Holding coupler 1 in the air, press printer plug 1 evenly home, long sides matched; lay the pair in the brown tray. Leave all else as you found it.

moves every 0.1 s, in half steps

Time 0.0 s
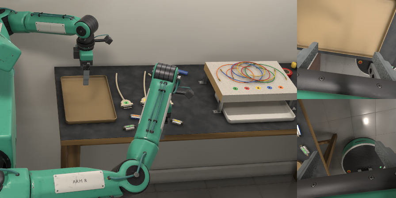C536 R538773583499600500520500402110e515755500 L467777659501600500521500402110e381743686

R498498498 L498498498
hold
Le502506502
Le506520499
Le510528499
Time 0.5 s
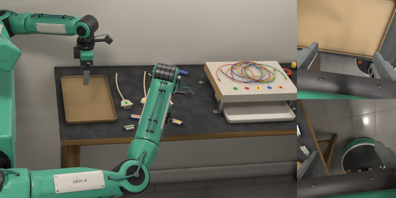C536 R538772583499600500520500402110e514755501 L467776659500600500521500402110e381745686

Le512540499
Le516556498
Le522560496
L498496498e523560493
R496498500502504504460 L508500495502496500460
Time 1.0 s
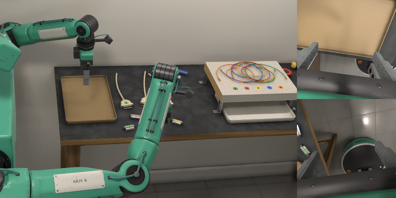C536 R538773583499600500519500402110e514755501 L467776659501600500521499402110e386759685

R491502507509512511460e502498498 L531506493502490500460
R484506516514520521460e503496494 L555512490500482500460e564520499
R480506522519528528462e505498489 L579518485500476500477e590532494
R477508531524536536500e504504485 L597522481500470500500e603532489
R474508535527542541500e500526486 L608524478500466498500e611530482
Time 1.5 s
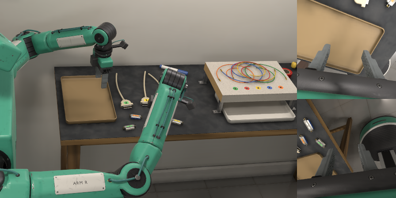C536 R534775590478596519492518402047e516755498 L487782656500600500542500409064e405765684

R470506539531544545500e493554489 L616526477502464498500e610528476
R470506541533546547500e487574489 L616528477502464498500e613528466
R472504541531548547500 L618528477502462498500e610528458
R475504543531548547500 L618530479500462498500e607524452
R475504543531546547500 L618530479500462498500
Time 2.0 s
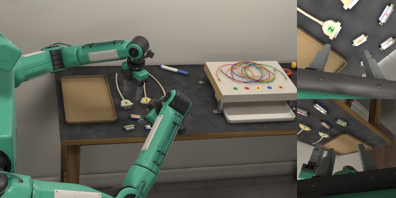C536 R527777601458570558442529424047e512773494 L519790651499600500570500429064e434772674

R477504543531546547500 L618530479500462498500
R480502540533546545500 L616530479502462498500
R482502538533546545500 L616530479502464498500
R484500534529544543500 L612528480502464498500
R487500530524538538500 L603526481500468498500e580476437
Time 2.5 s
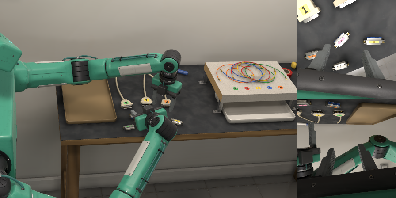C536 R523778612468533589408513462047e499798491 L550798646499600500590501456064e460772657

R489500525522532532500 L587522484500472498500e566472442
R490500521519526524500 L569518488502476496500
R493498513514518517500 L549514491502484496500
R496498504507510509500 L524508495500492498500
hold
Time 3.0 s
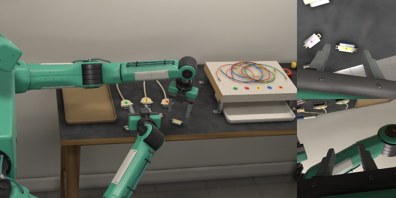C536 R521778616480518596402500480047e489809492 L564801644499600500595501470064e473767646

hold
hold
L498498496
hold
R498498496 L498496496
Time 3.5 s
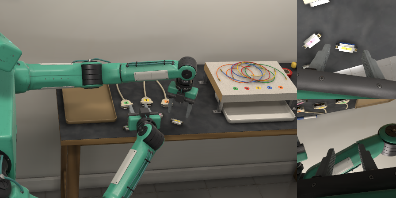C536 R521778616480518596402500480047e489809492 L564801643500600500595500470064e473767646

R496496496 L495496494
hold
hold
hold
L500512498
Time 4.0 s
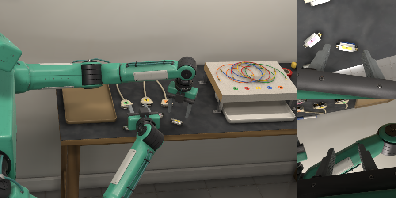C536 R521778616480518596402500480047e489810492 L563802643500600500595500470064e473767646

L502528496
L502534496
L502530498500498498500
L498526498
L498520498
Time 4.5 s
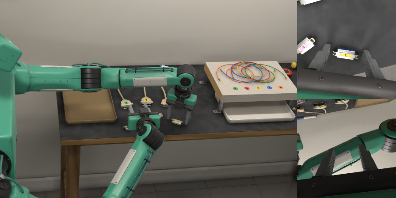C536 R521778616480518596402500480047e489810492 L564810643500600500596500471064e472771645

L498510498
hold
hold
L498496498500500500460
L498496498500500500460
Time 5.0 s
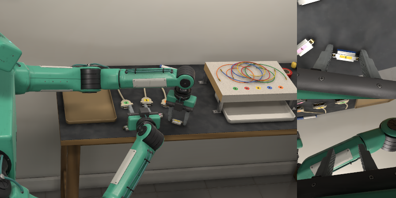C536 R521778616480518596402500480047e489810492 L564811643500600500596500471052e472772645

L498496498500500500460
L498496496500500500490
L498498496500500500490
L500498498500500500490
hold
L498496498
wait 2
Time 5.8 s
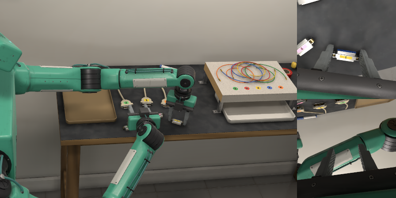C536 R521778616480518596402500480047e489810492 L564811643500600500596500471052e472772645

hold
hold
R496498504 L494480499
R495500513 L486460500500498500500
R494500521 L476440501498494500500
R493500525 L462428500496490500500e485486526
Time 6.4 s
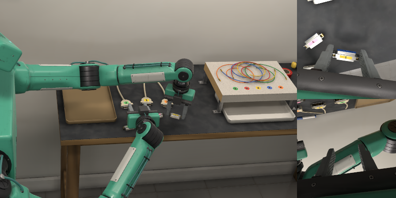C536 R520778619480518596402500480047e489809494 L561804643500600499596500473052e470770647

R493502529 L440430503496482500500e465484548
R490502533 L418440505492476501500e441480569
R488502540 L402456507490472501500e424474581
R488500541 L394466508488470503500e412468582
R492502537 L394472508488470503500e406458579
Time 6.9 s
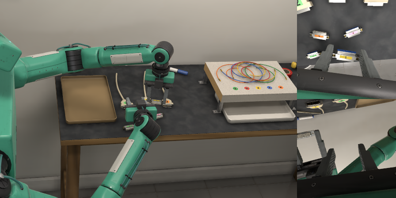C536 R518780630480518596402500480047e487806502 L537789645501600492600498497052e453765666

R494502533 L396472505488470503500e409462566
R493502527 L406474504490472503500e417480549
R492500523 L420478503492476501500e427490536
R496500517e505488510 L438484503492482501500
R495498511e510486503 L456488501494488503500
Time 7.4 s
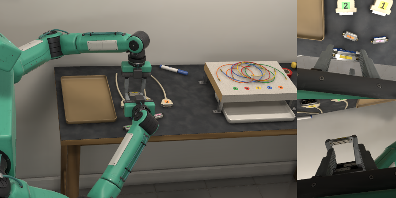C536 R517780637480518596402500480047e487804507 L516784647503599485598499518052e431758679

R498498504e508490501 L476492499496492502500
R500498500502500500500
L498498498500500500500
hold
hold
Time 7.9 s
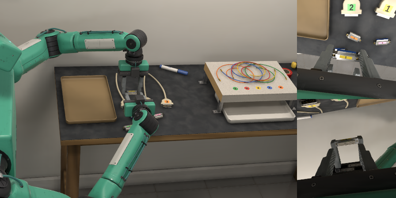C536 R517781638480517596402500480047e488803507 L515783647503599484598500520052e429758680

R495500507
R492504517498500500500
R492506521e502486514
R494504517e509486507
R495500511500502500500e510486503
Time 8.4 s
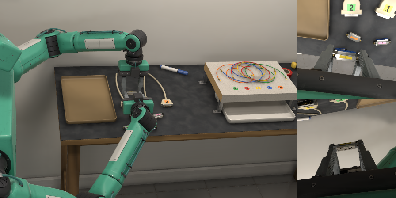C536 R516782642480518596402500480047e488801509 L515784647503599484598500520052e429758680

R497500506e508488503
R496498504e504490504
Re502496504
hold
R500498496500500500460
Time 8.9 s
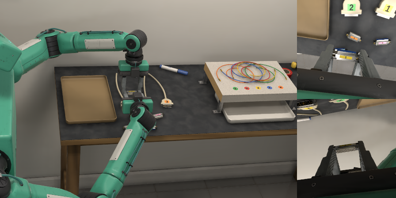C536 R515782644481518596402499480047e489799509 L515784647503599484598500520052e429758680

R500496496500500500460
R498496498500500500461
hold
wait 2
L500498496500500500511
hold
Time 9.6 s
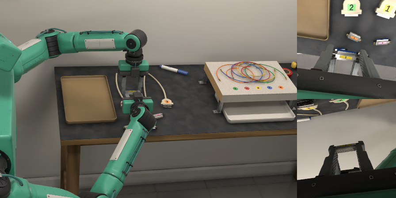C536 R515782644481518596402499480037e489799509 L515783647503599484598500520060e429758680

L498498498
R500498496
L497498508
L495500525
L501508542504502500500
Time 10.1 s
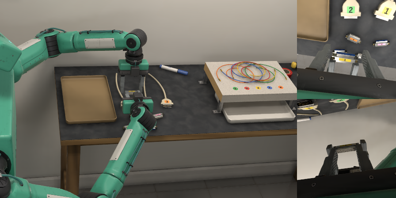C536 R515782643481518596402499480037e490799509 L514784650503599484598501520063e428758681

L514520555506504499497
R498498498504496479500 L535534559510506501500
R498498498512488440500 L553544559514508502500
R500498498519482411500 L558546552516510502494
R500496496521480399500 L553542545516508500500
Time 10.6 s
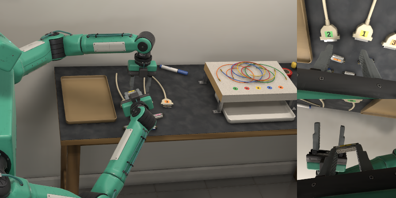C536 R515782644480519596411537475037e490799509 L524794665500600493599501514054e434760678

R498496496523480397500 L542532536514506498500
R496496498523480395500e510490497 L531522527510506499500
R498498498523480395500 L520512514506504499500
R500498496521480397500 L509504505
R498498496515484420500
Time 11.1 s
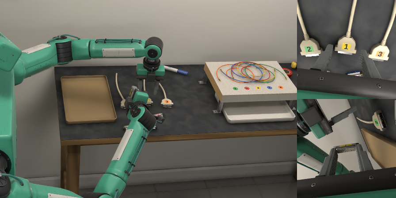C536 R515782643481518596486597479037e492797507 L532800672500600500599500510054e440761675

R498496498508492461500
hold
hold
R498498496500500500500
R498498496504496479500 L498504498
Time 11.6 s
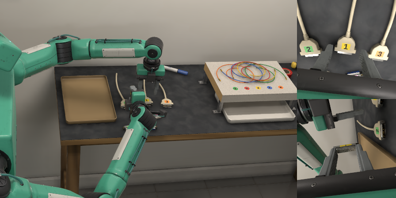C536 R515782643480519596505598482037e493797507 L532800672500600500599500510054e440761675

R498498498512490446500 L498520500
R498496498517484420500 L498530500
R498498498520482403500e508492499 L498534500
R498498496523480397500 L498530500
R498498496523480395500 L498526498
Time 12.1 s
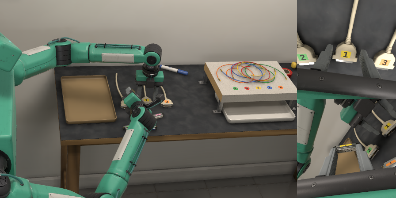C536 R515782643480518596577564504037e494796506 L532808672500600500599500510054e439764675

R498496498521480397500 L498518496
R498496498519482401500 L499510492
R498498498516486426500 L499504492
R500498496508492465500 L499500494
hold
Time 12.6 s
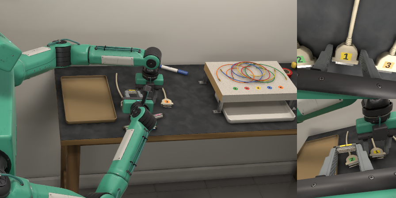C536 R515782643480518596598506519037e494796506 L532811671500600500599500510054e439765674

R498496498
L498498498500498500460
L498496498500498500460
L498496498500500500460
L500496498500500500490
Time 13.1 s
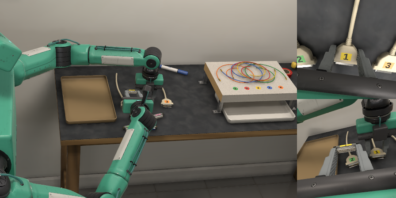C536 R515782644480518596598506519037e494796506 L532811671500600500599500511041e439765674

L500498498500500500490
L498498498502500500490
hold
L498496498500500500500
hold
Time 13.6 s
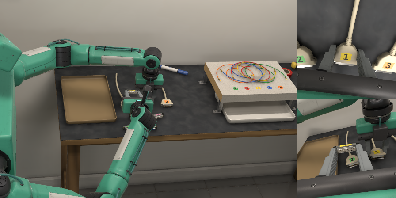C536 R515782644480518596598506519037e494796506 L532811672500600500599500511041e439765674

hold
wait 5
L498480498
L496462498e502480504
L492444497498500500500
L485432494496498500500
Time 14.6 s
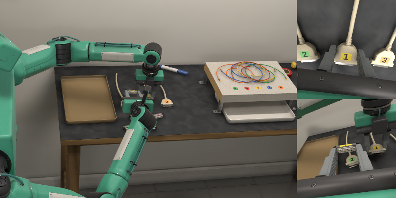C536 R515782644480518596598506519037e494796506 L531804671500600500599500511041e439762675

L466428486492496503500
L447432480488494503500
L428446472482492504500
L422458468480490504500
L436468463483492506500
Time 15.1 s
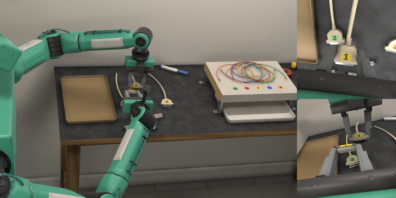C536 R515782644480518596598506519037e494796506 L517789666499599488599504517041e428758680

L457476460489496505500
L482486462494498503500
L496490466
L500494480
L499496492
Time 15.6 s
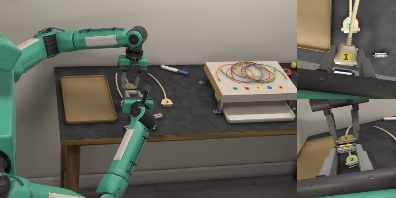C536 R515782643480518596598506519037e494796506 L512786658497598482598507518041e426758681

hold
hold
L501494490498500498500
L502492484496498498500
L502490484494498499500
L500492486494498499500
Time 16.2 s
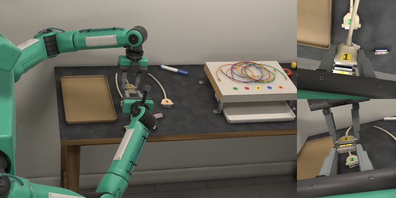C536 R515782644480518596598506519037e494796506 L513785656498598479598506519041e427758681

hold
hold
hold
L500496496502500500500
L499496494
L499496494502500500500
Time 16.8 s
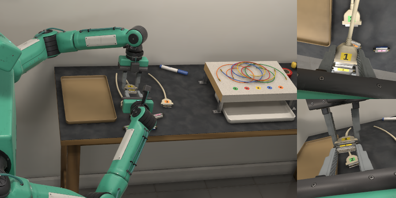C536 R515782644480518596598506519037e494796506 L513784655498598478598506520041e427759681

L499496494
R498498500 L499494490
R496498502 L499494488498500500500
R497500506 L501494488496500498500
R495500509498500498500e505486510 L500494484494500499500
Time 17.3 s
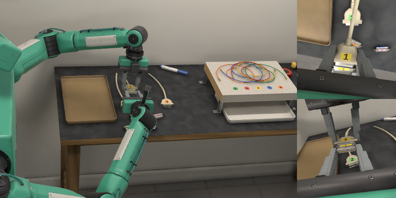C536 R515782643480518596598506519037e494796506 L513784654498598479598506520041e427759681

R495500511 L502494482
R493500513498502498500 L502492478494502499500
R494502515498502500500 L503492475492502499500
R492502517498500500500 L503492472
R490504519 L503492472
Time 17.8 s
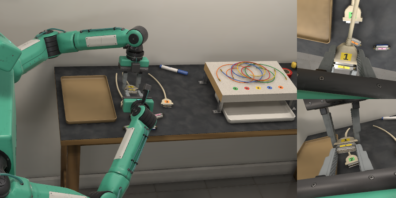C536 R516782644480520596598506519037e496794506 L514784653499597477597506521041e428759681

R490504521 L503492472492502497500
hold
R490504519 L501492474
R492502515 L500494480494504499500
R493502511 L498496486498504498500
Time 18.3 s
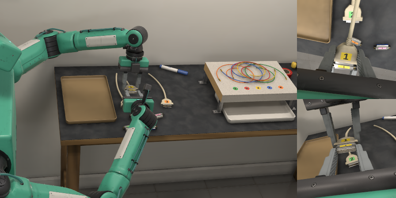C536 R516782644480520596598506519037e496794506 L514784652499597477598506521041e427759681

R494500505 L499496492500502500500
R496498500 L498496496500502500500
R498498498 L498498500500502500500
R498498496
L498498500
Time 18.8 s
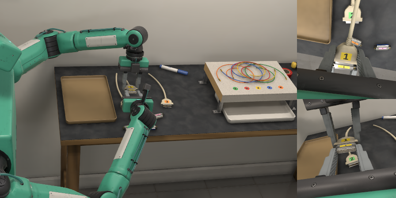C536 R515782644481521596598506519037e496794506 L513784653498597477598506520041e427759681

L498498500502500500500
Le498492502
hold
hold
R499496494500500500515
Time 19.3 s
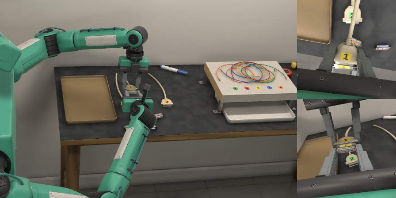C536 R515782644481521596598506519037e496794506 L513784653499598478598506520041e427758681

hold
hold
hold
R499498494 L496498498
R502494480 L485502508502502500500
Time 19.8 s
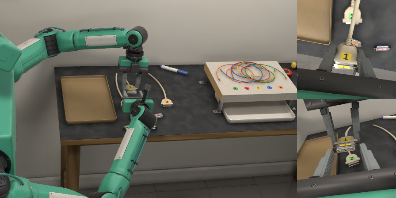C536 R516782643480521596598506519052e496794505 L513784653499598478598506520041e427758681

R506490459 L469506513504504500500
R510486441 L443510498506508497500
R511484432 L419512479510514497500
R510484441 L402514466514518496500
R507486455 L393516463516520496500
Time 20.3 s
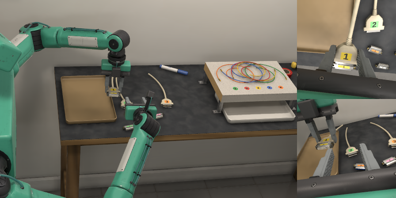C536 R518779629481521596598506518052e499797493 L497788651499599486599502511041e411755685

R503492475 L391518464514520496500
L396522465514518498500
L408536470512516499500
L429552474508512499500
L460558484504508500500
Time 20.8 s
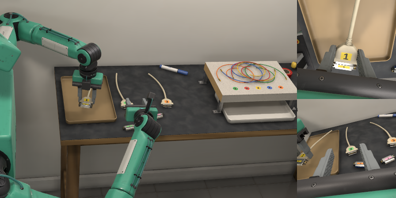C536 R519779626480521596598506519052e500798491 L471799642501600499600499495041e390747687

L487554493
L498544498
L498532498
L498522496
L498518496
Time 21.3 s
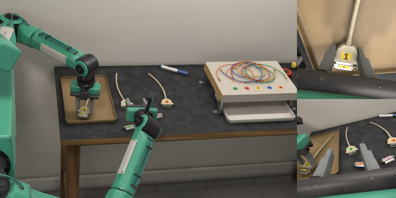C536 R519779627480521596598506519052e500798491 L470808642500600499600500494041e389748687

L500510498
hold
hold
L498498498
L498498498500500498515
hold
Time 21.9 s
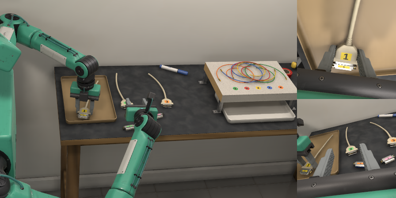C536 R519779627480521596598506519052e500798491 L471810642501600499600499494054e389748687

hold
hold
L498496498
L500484498
L500470498
L500454498
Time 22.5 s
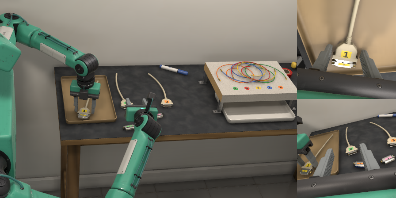C536 R519779627480521596598506519052e500798491 L471807642501600499600499494056e388748687

L498444498
L498442498
L500444498
L500456498
L498468498
